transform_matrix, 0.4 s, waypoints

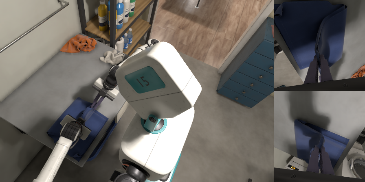R 403 -55 268, 26 45 -86, -95 -1 -30, 7. L 404 61 268, 27 -44 -85, 95 -1 30, 7. Base. Camera 60 325 1201, 17 -53 -83, -88 -46 12
right matrix: 0.146 -0.954 0.262 0.403 -0.894 -0.014 0.447 -0.055 -0.423 -0.300 -0.855 0.268; gripper: 0.007
left matrix: 0.139 0.952 0.271 0.404 0.897 -0.005 -0.443 0.061 -0.420 0.305 -0.855 0.268; gripper: 0.007
base: 0.000 0.000 0.000

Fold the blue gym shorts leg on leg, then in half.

right matrix: 0.200 -0.930 0.309 0.382 -0.898 -0.048 0.437 -0.055 -0.391 -0.365 -0.845 0.241
left matrix: 0.189 0.930 0.314 0.381 0.901 -0.037 -0.432 0.062 -0.390 0.365 -0.845 0.241
